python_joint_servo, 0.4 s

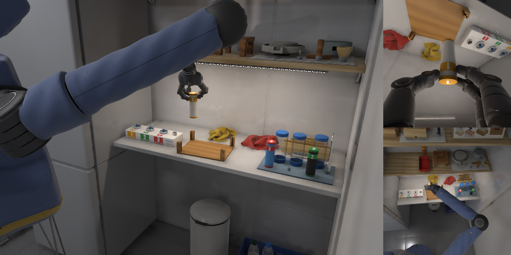R joints 119 28 -110 104 -46 -2 41, 882 65 297, 49 42 -76, -64 76 1, 30, tips 0 -26 175, 15 28 177, -15 26 177. Torso joints 623. Base. Camera -46 -1044 652, 60 73 -34, 77 -64 0
arm.servo_j([2.071, 0.485, -1.920, 1.822, -0.796, -0.039, 0.709])
arm.gripper.move(0.030)
arm.move_thumb(0.000, -0.026, 0.175)
arm.move_index(0.015, 0.028, 0.177)
arm.move_middle(-0.015, 0.026, 0.177)
torso.move(0.623)
base.move(0.000, 0.000, 0.000)

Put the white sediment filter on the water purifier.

arm.servo_j([2.048, 0.355, -1.887, 1.817, -0.794, -0.072, 0.767])
arm.gripper.move(0.015)
arm.move_thumb(0.000, 0.009, 0.158)
arm.move_index(0.015, -0.005, 0.163)
arm.move_middle(-0.015, -0.003, 0.166)
torso.move(0.622)
